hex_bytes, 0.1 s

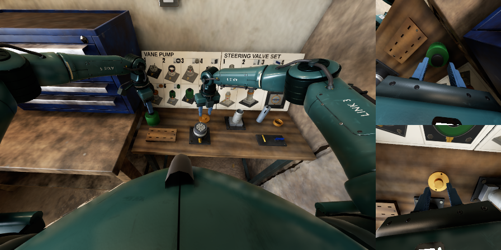R 91 475 470, 0 100 0, 97 0 25, 40. L -193 423 458, 0 100 0, -55 0 83, 48. Base. Head -3 51. Camera 529, 0 77 63, 100 0 0

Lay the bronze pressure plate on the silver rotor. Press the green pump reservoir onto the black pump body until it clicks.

80C80583E800800800A307FF7FE84C7E77F1811911800800800800800
